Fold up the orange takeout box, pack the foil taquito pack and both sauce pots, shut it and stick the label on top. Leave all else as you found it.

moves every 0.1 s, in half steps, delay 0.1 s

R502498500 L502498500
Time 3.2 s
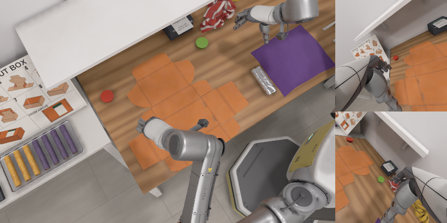C571 R571729404500600500421500561104t509490633i525612635m507613635r489613631e660706435 L490728309500600500579500439104t509510633i525388635m506387635r489387631e514724217

R502496500 L502496500
R502490500e498492500 L502488500e498492504
R504478498e498482500 L504478498e498480502
R504468498e498470502 L504466498e498470502
R504460498e498462502 L504458498e498462502
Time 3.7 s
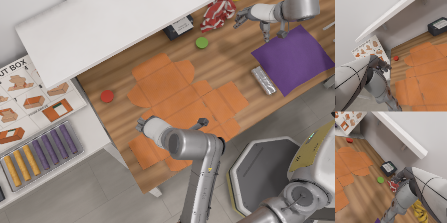C571 R571726404500600500421500561104t509490633i525612635m507613635r489613631e660704435 L490725309500600500579500439104t509510633i525388635m506387635r489387631e514722218

R502452500e498456500 L502452500e498456504
R502444500e496454498 L502444500e496454508
R502444500e496454498 L502444500e496456508
R502450500e496456500 L502450500e498456506
R502456500e498458502 L502456500e498458504
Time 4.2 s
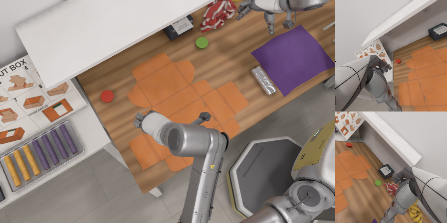C571 R571713404500600500421500561104t509490633i525612635m507613635r489613631e659693435 L490713309500600500579500439104t509510633i525388635m506387635r489387631e514711218

R502456500e498458502 L502454500e498458504
R504454500e498458500 L504452500e498458504
R504456500e498460500 L504454500e498458504
R504458500e498462502 L504458500e498460502
R502456500e496460502 L502456498e498460502
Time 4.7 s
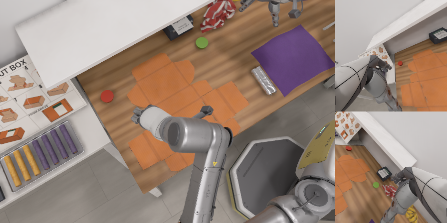C571 R572702404500600500421500561104t509490633i525612635m507613635r489613631e659682435 L490701309500600500579500439104t509510633i525388635m506387635r489387631e514699218

R502452498e496456500 L502452498e498458504
R502456498e498458500 L502454500e498458504
R502458498e498460500 L504458500e498460504
R502460500e498462502 L502460500e498462502
R504458500e498460502 L502458500e498462504
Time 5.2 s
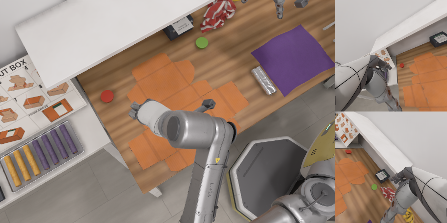C571 R571691404500600500421500561104t509490633i525612635m507613635r489613631e659670435 L490690309500600500579500439104t509510633i525388635m506387635r489387631e514688218

R504456500e498460502 L502456500e498460504
R504454500e498458500 L504452498e498458504
R502456500e496458500 L504454498e498458504
R502456500e496458500 L504454500e498458504
R502456498e496460500 L502456500e498460504
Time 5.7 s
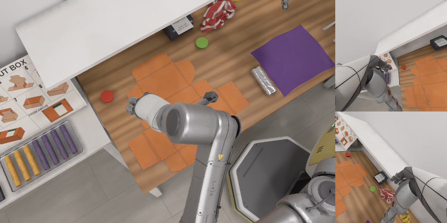C571 R571680404500600500421500561104t509490633i525612635m507613635r489613631e659660435 L490679309500600500579500439104t509510633i525388635m506387635r489387631e514677218

R502458498e498462500 L502458500e498462504
R504462500e498464502 L504462498e498466504
R504464500e498464504 L504464498e498464502
R504468500e498464504 L502468500e498464498
R502478498e498474502 L502478500e498474500
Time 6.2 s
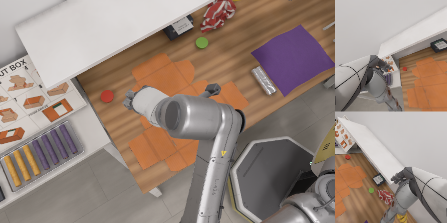C571 R571671404500600500421500561104t509490633i525612635m507613635r489613631e660649435 L490670309500600500579500439104t509510633i525388635m506387635r489387631e514667218

R502488500 L504488500
hold
L502496500
hold
hold
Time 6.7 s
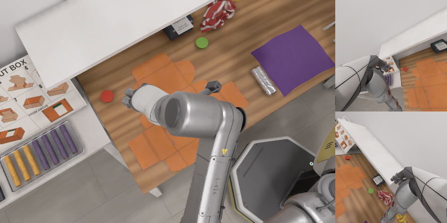C571 R571669404500600500421500561104t509490633i525612635m507613635r489613631e660646435 L489668309500600500579500439104t509510633i525388635m506387635r489387631e514664217

R504498498
R504498498 B499503499
B498510495
B496519490
B493529486
B491538482
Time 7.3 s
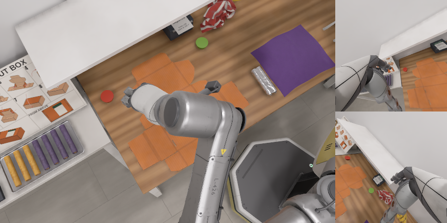C571 R572669402500600500422500562104t509490633i525612635m507613635r489613631e660646432 L489668309500600500578500438104t509510633i525388635m506387635r489387631e511664216

B490547478
B489554474
B487560471
B487564468
B486569466
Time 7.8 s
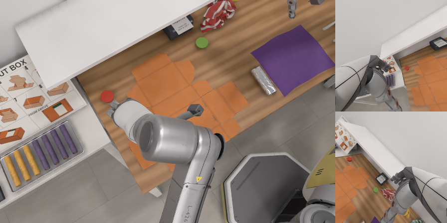C571 R570669385500600500427500568104t509490633i525612635m507613635r489613631e661646408 L479668299500600500573500432104t509510633i525388635m506387635r489387631e495664205

B486571465
B485572465
B485571466
B485570466
B486567467
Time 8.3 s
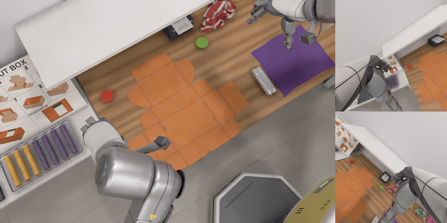C571 R565669362500600500436500577104t509490633i525612635m507613635r489613631e658646374 L465668287500600500564500423104t509510633i525388635m506387635r489387631e469664193

B487562470
B488557473
B490550476
B491543479
B492534483
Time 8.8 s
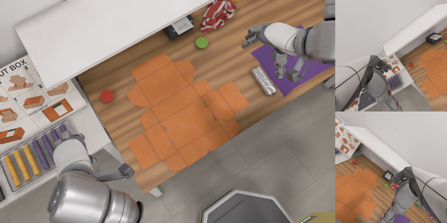C571 R558669341500600500445500583104t509490633i525612635m507613635r489613631e651646341 L450668278500600500555500417104t509510633i525388635m506387635r489387631e442664184

B494525487
B497516492
hold
hold
hold
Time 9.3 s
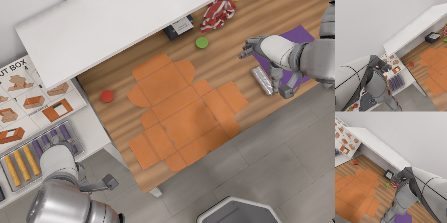C571 R555668335500600500448500585104t509490633i525612635m507613635r489613631e650646334 L445668276500600500552500415104t509510633i525388635m506387635r489387631e436664182

hold
hold
hold
hold
hold
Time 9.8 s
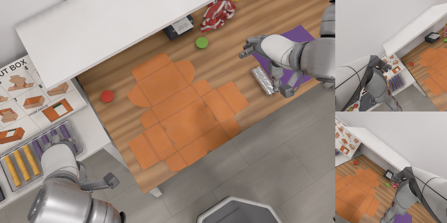C571 R556669336500600500448500585104t509490633i525612635m507613635r489613631e649646334 L446668277500600500552500415104t509510633i525388635m506387635r489387631e436664182

hold
hold
hold
Li499500500m500502500
Li497500500m499521498r499511501
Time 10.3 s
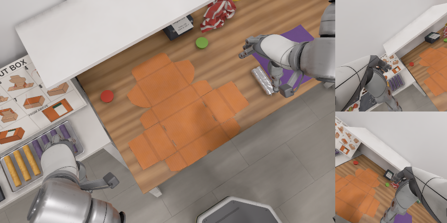C571 R556669336500600500448500585104t509490633i525612635m507613635r489613631e649646334 L446668277500600500552500415104t509510633i525388635m506387635r489387631e436664182

Li494500500m498547484r499545493
Li493500500m500558458r500563468
Lm501541454r501553444
Lm502517467r502524450
hold
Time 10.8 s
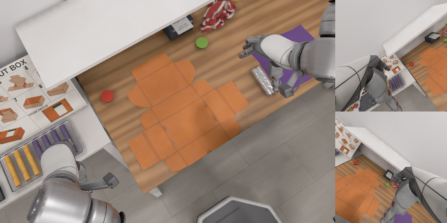C571 R556669336500600500448500585104t509490633i525612635m507613635r489613631e649646334 L446668277500600500552500415074t509510633i517389635m506451591r489456588e436664182

Lm500501493r500500492
Lr500500498
Ri499500500m500498500 Lm500500497
Ri497500500m499479498r500489501
Ri494500500m498453484r499455493
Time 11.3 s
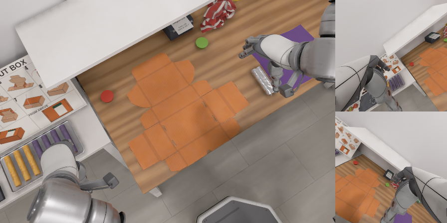C571 R556669336500600500448500585104t509490633i524612635m507611635r489613631e649646334 L446668277500600500552500415073t509510633i517389635m506453581r489457572e436664182

Ri493500499m500442458r499437468
Rm501459454r500447443
Rm502483467r501476450
Rr501495477
Rm500499493r501499493
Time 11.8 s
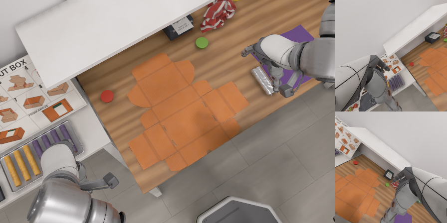C571 R556669336500600500448500585074t509490633i517612634m506548586r489543576e649646334 L446668277500600500552500415073t509510633i517389635m507453581r489457572e436664182

Rm500500495r500500497
hold
R502500498
R500504492496500502500
R496508484490498506500
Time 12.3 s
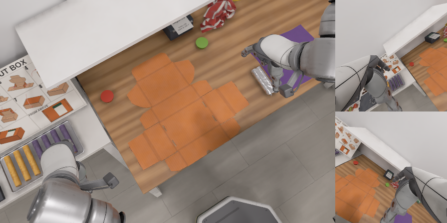C571 R556669336500600500448500585074t509490633i517612634m507547580r489543572e649646334 L446668277500600500552500415073t509510633i517389635m507453581r489457572e436664182

R492514474482498508500e504510504
R490520464472498512500e506514504
R486524450464498514500e508522508
R484524440456500518500e508528510
R482518430446504520500e512532510
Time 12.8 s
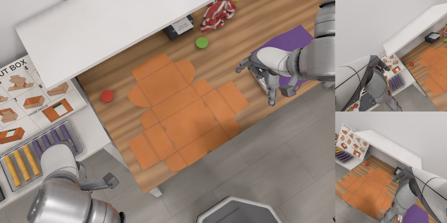C571 R552674326491597478446514583074t509490633i517612634m507547580r489543572e651649335 L446668277500600500552500415073t509510633i517389635m507453581r489457572e436664182

R480510422434506522500e516536510
R480500418424510524500e518542510
R480482420416516524500e522542508
R482466428406522523500e524548508
R480448442396528519500e524550508
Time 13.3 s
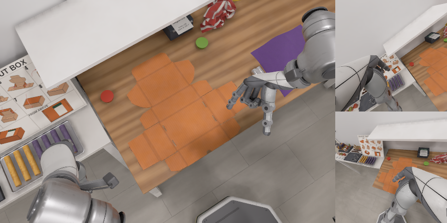C571 R545671302468556424447556564074t509490633i517612634m507547580r489543572e656659337 L446668277500600500552500415073t509510633i517389635m507453581r489457572e436664182

R478432468388536515500e526550506
R478424498380542509500e530550502
R476422534370546503500e532552500
R476432576364550497500e534554498
R479452616360554491500e536556496
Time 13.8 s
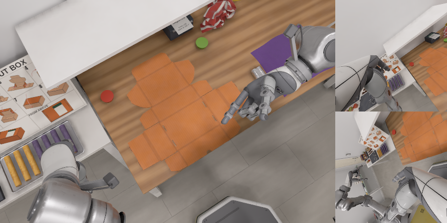C571 R538651303439476424456590507074t509490633i517612634m507547580r489543572e662668337 L446668277500600500552500415073t509510633i517389635m507453581r489457572e436664182

R483486652354558485500e534558494
R491528676350558479500e540552490
R505578688348560473500e540548486
R519630686346560469500e542546484
R537678670348562465500e538546484
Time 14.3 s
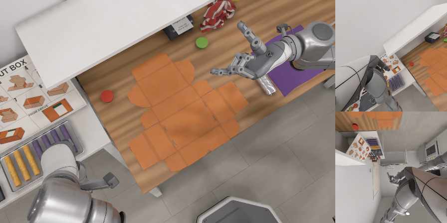C571 R534656348414453523453551428074t509490633i517612634m507547580r489543572e672679335 L446668277500600500552500415073t509510633i517389635m507453581r489457572e436664182

R557720638350560463500e538544480
R577744596352560461500e534542480
R588756547358558457500e532538482
R590734509374554457500e522536486
R574696478394542459500e508538494
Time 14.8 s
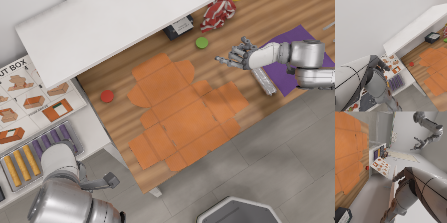C571 R551718376442550564420479444074t509490633i517612634m507547580r489543572e682689330 L446668277500600500552500415073t509510633i517389635m507453581r489457572e436663182

R548642462416528462500e494546502
R520594450436510468500e480552510
R502554442450494474500e468560514
R494530436458484482500e466564512
R494514430462478488500e468562508
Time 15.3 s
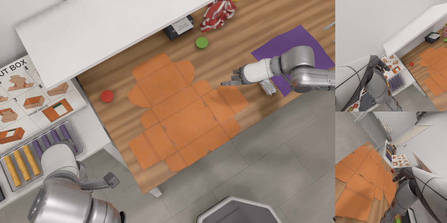C571 R560748364470592524407478470074t509490633i517612634m507547580r489543572e681701330 L446668277500600500552500415073t509510633i517389635m507453581r489457572e436664182

R496502430466474494500e470556506
R498492432470472498500e472550504
R502488440476474500500e476544502
R504486448480476502500e480536500
R504486458482480502500e482530500
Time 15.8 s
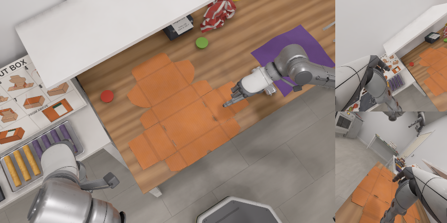C571 R560749346472596493415471456074t509490633i517612634m507547580r489543572e675714330 L446668277500600500552500415073t509510633i517389635m507453581r489457572e436664182

R504486470486484504500e484526500
R504492480492490502500
R502496490
hold
hold
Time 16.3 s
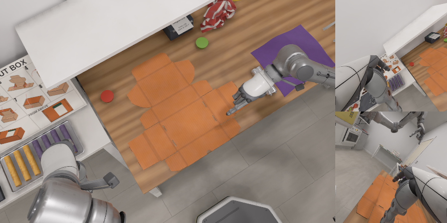C571 R561747340471594482420466451074t509490633i517612634m507547580r489543572e673719330 L446668277500600500552500415073t509510633i517389635m507453581r489457572e436664182

hold
hold
R502496498
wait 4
R490506514t501504501i500492502 L510532518504516500500t500496501i499502501
R480512530t501507501i499489502 L518566538508532498500t501493501i499506501
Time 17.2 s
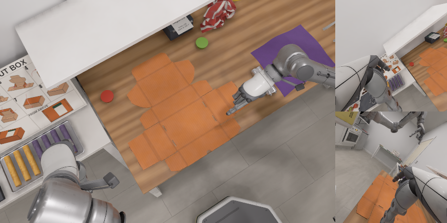C571 R561746340471594482420466451074t509490633i517612634m507547580r489543572e673719330 L446668277500600500552500415073t509510633i517389635m507453581r489457572e436664182

R472518538t502510500i500487501 L522586550510540498500t502490501i500509501
R470518540t502510500i500489500 L522588552510540496500t502490500i500510500
R472516540500500500500t502510500i500490496 L524586550512540496500t501491499i500510499
R476516538t502510497i500490493 L524584548512540496500t502491497i500509496
R476516538t503510493i500490490 L524582548512542498500t502491494i500509493
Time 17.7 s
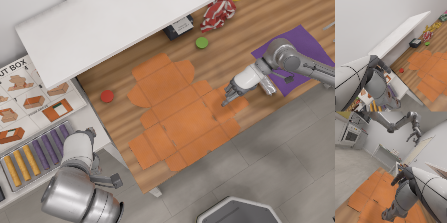C571 R554751349471594482420466451051t511503634i516594635m507547580r489543572e664722333 L451687289503600506524505403053t511496634i516403636m507453581r489457572e434675182

R474516538t502510490i500491491 L524584550512542498500t502490492i500509491
R474516540t502510491i500491495 L522586552512540498500t502490491i500510492
R474518538t502510495i500496498 L522586550510540498500t502490494i500510495
R474516536t500502499i500499500 L524584550510540496500t501493497i500504498
R476516534t499502502i501494498m500500499r500501498 L524584550512540496500t500500499i500502499
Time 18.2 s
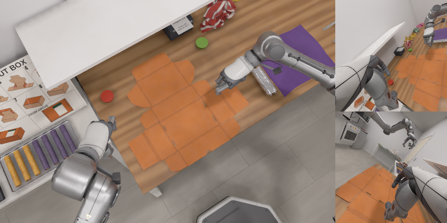C571 R547756361471594481420466451025t515522623i517579623m507547580r489543572e650725336 L457711304509599513484515402026t515479623i517421624m507453581r489457572e433695191

R480518532t499495502i500499500m500499500r501500500 L522584550512538498500i500501500
R480520528t500499499 L522584550512538498500t500501500
R482518528t501502498m500500501r500500501 L522582550510540498500t500498500i500501500
R484520526 L522582550510540498500t501496500
R486520524t501504499 L522582550510540498500t500499500i500501500
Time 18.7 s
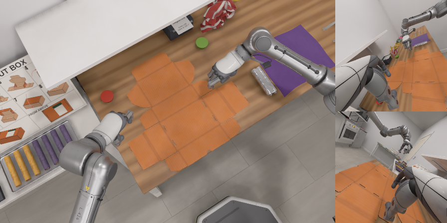C571 R541761368471594481420466451026t515520623i517578623m507547580r490543572e642726338 L462731316517597518455523414026t515479622i517422624m507453581r489457572e435708201

R486520520t500506499i501494499m500500499r500500499 L522584548510538498500t500497499i501505499m500500498r500500498
R488520516t501514497i502486496m500500496r500500497 L522580546510536498500t500499500i500501500m500500499r500500499
R490522514t500501500i500501500m501500500r501500500e466496504 L520578542510534500500i500499500
R490522512t499496501m500500501r500500501 L518574538508530500500m500500501
R492522512 L514574532508526500500
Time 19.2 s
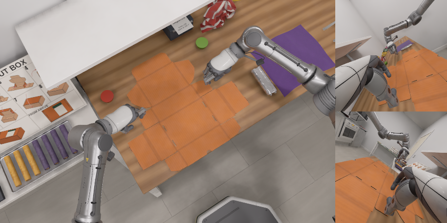C571 R538767374471594482420466451011t517531621i518569621m507547578r489543570e634726338 L467752329525595518431531435022t515477622i517424623m507453579r489457571e444722219

R496524508 L512570524506520500500
R496524504 L508566518504514500500e532516548
R498524502 L506562512502510502500
R498522502 L504554506502506502500
R498514500 L504534500
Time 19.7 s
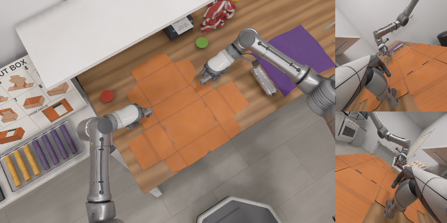C571 R536773376471594482420466451022t515524622i517578623m507547580r489544571e629727338 L470771335529594518421534449023t515477622i517423624m507453580r489457571e452728231

hold
L500498498
hold
hold
hold
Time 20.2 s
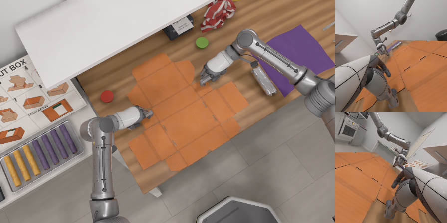C571 R536775377471594482420466451022t515524622i517578623m507547580r489544571e627728337 L470775336529594518420534450023t515477622i517423624m507453580r489457571e454730232

hold
L502496496
L502494496
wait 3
R502500496 L502500498
R500504494 L504504498
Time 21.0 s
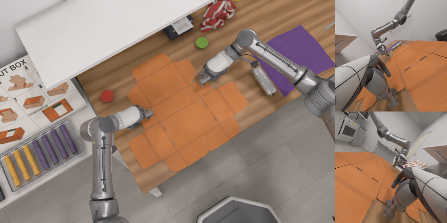C571 R536775377471594482420466451022t515524622i517578623m507547580r489544571e627728337 L470775336529594518420534450023t515477622i517423624m507453580r489457571e454730232

R500508494 L506508498
R500510494 L506510498
R500510494 L504510498
R500510494 L504510498
R500510494 L506510498
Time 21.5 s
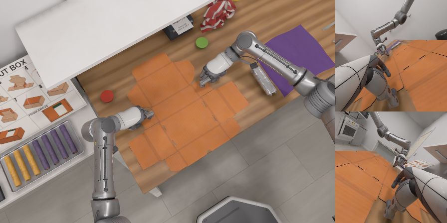C571 R535778376471594482420466451022t515524622i517578623m507547580r489544571e627729337 L471777336529594518420534450023t515477622i517423624m507453580r489457571e454731232

R500508494 L504510498500502500500
R498508496 L502510498
R498510496 L502508498
R500510496 L502510498
R502498496 L502498498
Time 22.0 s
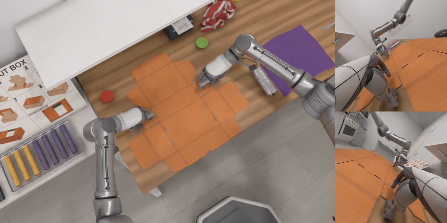C571 R535781375471594482420466451022t515524622i517578623m507547580r489544571e626731336 L472780336529594518420534451023t515477622i517423624m507453580r489457571e456732233

L502494498
hold
hold
hold
hold
R498500496500500502500 L502502500
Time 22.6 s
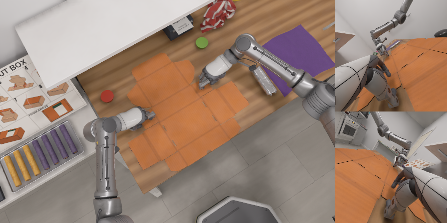C571 R535781375471594482420466451022t515524622i517578623m507547580r489544571e627731336 L472780336529594518420534451023t515476622i517423624m507453580r489457571e456732233

R494502494 L504506502
R490502490 L510504504
R488500488 L514502506
R490498490 L512498506
R494496494 L508496504t500498500
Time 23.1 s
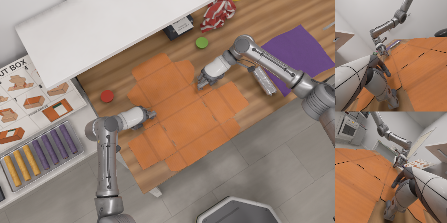C571 R533780374471594482420466451025t515521622i517578623m507547580r489544571e626731336 L473781337529594517420534451025t515479622i517423624m507453580r489457571e456732235

R494490496t501504500 L506490502t501496500
R496484494t501506500 L506484502t501494500
R494476492500500502500t501507499 L508476502502500500500t501493500
R494472490t502508499 L510472502t502492499
R488468490t502509498 L514468504t502491499
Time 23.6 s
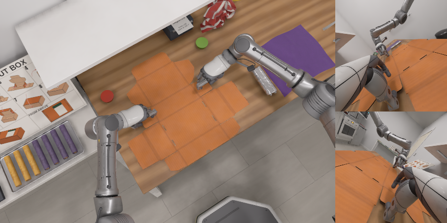C571 R533778374471594482420466451028t514518623i517578623m507547580r489544571e627731336 L474778338529594518420534451027t514481623i517423624m507453580r489457571e456732234

R484468488t502511498 L518468506t502489498
R480470484t502512498 L524470510
R474474480t502512498 L528474514t502488498
R470482478t502513499 L534480516t502487499
R468490476 L536488518t502487499
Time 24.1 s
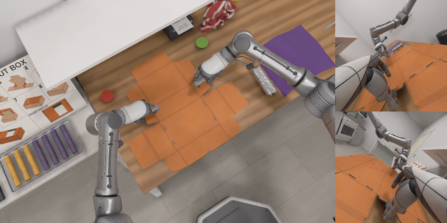C571 R529769372471594483420466451025t515521621i517578623m507547580r489544571e627728337 L477770340528594518420533451025t515479621i517423624m507453580r489457571e455729235

R466500474t502511501 L538498518
R468508474496500502500 L538508518502500496500t501492501
R470516476494500508500t500499504 L534516514504500490500t500500503
R474520480492500514500t498493505 L530522514508500486500t499506505
R474520480490502518500t498489505 L530518516510498482500t498508504
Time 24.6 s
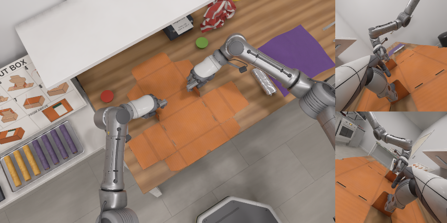C571 R521769367468593481421463451011t517535621i517578623m507547580r489544571e623729337 L485769344532593519421537452013t517466621i517423624m507453580r489457571e458729239

R474508480490502518500t499492502 L530508514512498482500t499507502
R480514480490500518500t499493501e476518488 L526512508512500484500t499506501
R484522486490500516500t499495500 L518520506512500484500t499505500
R490530492494500510500 L512530504e520512516
R492534494t500498500 L508536504
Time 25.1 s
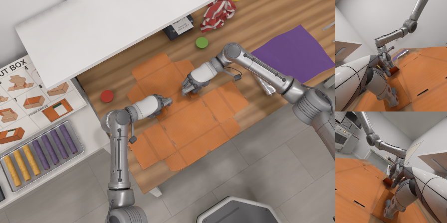C571 R515773363455585473427447456022t515523623i517578623m507547580r489544571e619735333 L491773348545585528428553455022t515476623i517423624m507453580r489457571e463737240

R498528494 L504526502t500502500
R502512496t500498500 L502512496
R510480502504500494500 L494480490496500506500
R518454508508500488500 L484454486492500512500
R536434520510500484500 L464434478490500518500
